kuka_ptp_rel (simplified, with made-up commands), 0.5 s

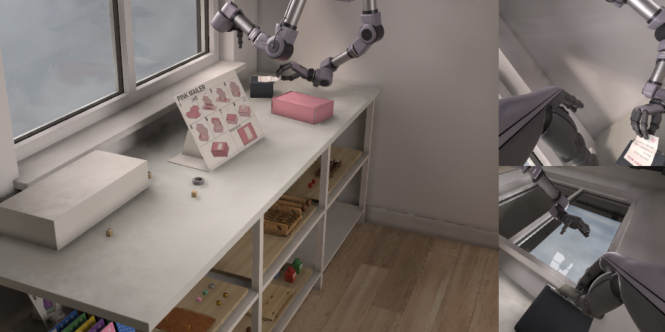R joints -16 1 69 139 -57 -146, 355 -46 872, 73 51 -46, 38 26 89, 0, tips 16 42 122, 21 55 124, 5 57 124, -11 53 121, -30 55 110. L joints 4 20 114 88 -82 -59, 430 132 1090, 10 -57 -82, -14 80 -58, 96, tips 15 13 123, 26 -103 125, 5 -106 125, -16 -106 122, -40 -102 103. Torso joints 706. Base. Camera -1431 2549 1793, 55 -73 -41, -79 -61 1

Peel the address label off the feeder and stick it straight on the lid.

R: PTP_REL {A1 -9.56, A2 1.19, A3 20.61, A4 -4.65, A5 8.05, A6 9.58}
R: GRIP(0.4)
R: SET_middle({middle_x 0.0, middle_y -1.8, middle_z 0.0})
R: SET_little({little_x 0.0, little_y -1.6, little_z 0.0})
L: GRIP(95.8)
